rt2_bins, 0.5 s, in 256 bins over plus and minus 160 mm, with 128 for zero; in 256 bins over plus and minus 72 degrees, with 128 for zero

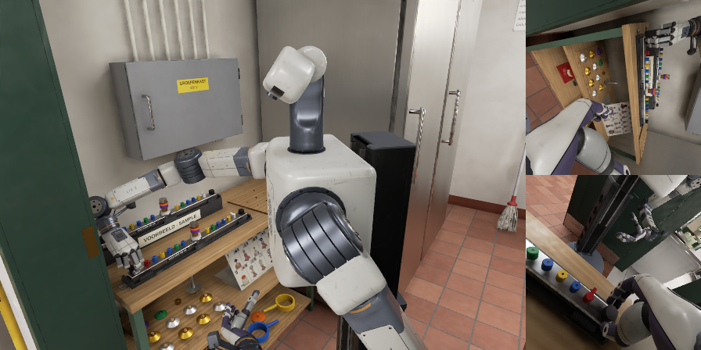R 569 -242 52, 0 1 -100, -78 62 0, 28, tips 15 25 125, 23 68 125, 7 68 125, -10 40 64, -22 40 59. L 215 -46 53, -29 -92 26, -64 38 66, 96, tips 15 12 123, 21 -106 124, 4 -106 125, -13 -107 122, -28 -104 102. Base. Camera 176 641 662, -5 -94 -34, -100 7 -4

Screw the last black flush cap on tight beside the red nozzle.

0 127 128 128 128 129 127 236 128 133 128 128 125 128 128 124 128 128 128 128 128 128 128 128 128 128 128 128 128 0 128 128 128 128 128 128 128 128 128 128 128 128 128 128 128 128 128 128
